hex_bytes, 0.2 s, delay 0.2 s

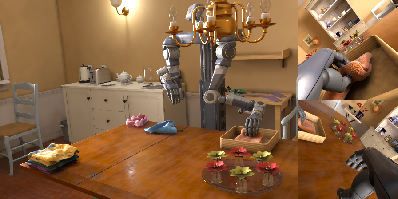R 136 388 1821, 7 96 -27, 26 -28 -92, 60, tips 15 9 124, 21 84 125, 4 85 126, -13 85 122, -28 87 109. L 514 557 1605, -29 82 -50, 41 57 71, 3, tips 12 -45 121, 26 -60 125, 4 -65 126, -13 -59 123, -28 -57 109. Base. Camera 1362, -1 19 98, 100 7 0

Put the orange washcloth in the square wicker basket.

8008008008008008005E88008008008008008008008008008008008008008008007FB81D7FB7517FF805C017F790E8417F87628267FA7B38188027C98008007E0800800800800
